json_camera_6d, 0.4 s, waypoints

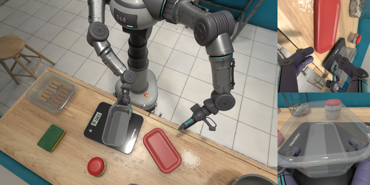R -78 101 639, -18 97 -16, -98 -17 9, 70, tips 0 -41 96, 8 41 97, -8 40 97. L 168 131 569, -63 64 44, -59 -1 -81, 29, tips 0 20 96, 8 -20 96, -8 -20 97. Camera 657, 0 -45 -89
{"right": {"position": [-0.078, 0.101, 0.639], "rotation": [-0.057, -0.168, -0.984, -0.982, -0.170, 0.086], "gripper": 0.070, "thumb": [0.000, -0.041, 0.096], "index": [0.008, 0.041, 0.097], "middle": [-0.008, 0.040, 0.097]}, "left": {"position": [0.168, 0.131, 0.569], "rotation": [0.512, 0.767, -0.386, -0.588, -0.014, -0.809], "gripper": 0.029, "thumb": [0.000, 0.020, 0.096], "index": [0.008, -0.020, 0.096], "middle": [-0.008, -0.020, 0.097]}}

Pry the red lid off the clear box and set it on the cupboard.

{"right": {"position": [-0.078, 0.102, 0.639], "rotation": [-0.059, -0.168, -0.984, -0.982, -0.169, 0.088], "gripper": 0.072, "thumb": [0.000, -0.042, 0.096], "index": [0.008, 0.043, 0.097], "middle": [-0.008, 0.042, 0.097]}, "left": {"position": [0.168, 0.131, 0.569], "rotation": [0.512, 0.767, -0.386, -0.588, -0.014, -0.809], "gripper": 0.029, "thumb": [0.000, 0.020, 0.096], "index": [0.008, -0.020, 0.096], "middle": [-0.008, -0.020, 0.097]}}
